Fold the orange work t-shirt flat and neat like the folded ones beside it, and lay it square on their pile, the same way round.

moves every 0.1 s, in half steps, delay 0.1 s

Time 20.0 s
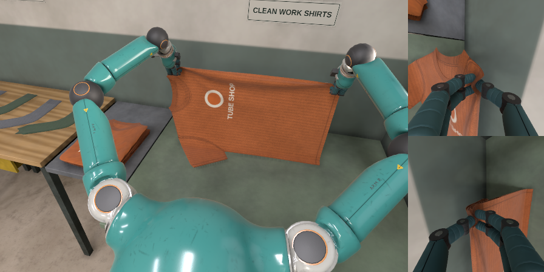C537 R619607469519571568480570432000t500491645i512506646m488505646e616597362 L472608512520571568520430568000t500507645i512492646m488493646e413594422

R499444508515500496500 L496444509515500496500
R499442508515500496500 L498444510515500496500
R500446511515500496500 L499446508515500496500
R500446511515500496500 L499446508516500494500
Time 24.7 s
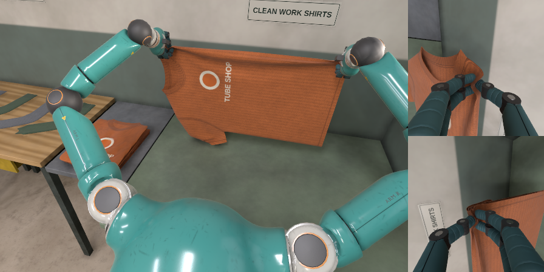C537 R614584459525547584487588454000t500491645i512506646m488505646e621595349 L466585502525548584513412546000t500507645i512492646m488493645e399595414

R491532461492500503500 L488532462492500503500
R488532462491500505500 L488534462490500502500
R489534460489500504500 L489534460490500502500
R489534460490500502500 L488534462490500502500
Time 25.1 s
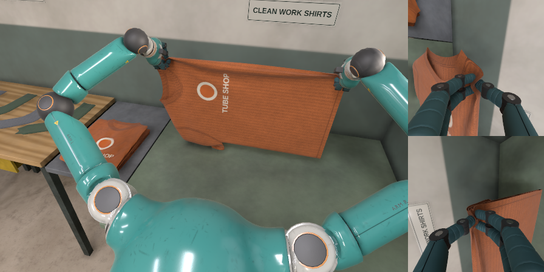C537 R611593449523554581485584448000t500491645i512506646m488505646e625598343 L463594492524555580515416553000t500507645i512492646m488493645e393597411

R488534462490500502500 L488534462490500502500
R490534463492500503500 L488534462490500502500
R490534463492500503500 L489534465492500503500
R490536463490500502500 L489536465490500502500
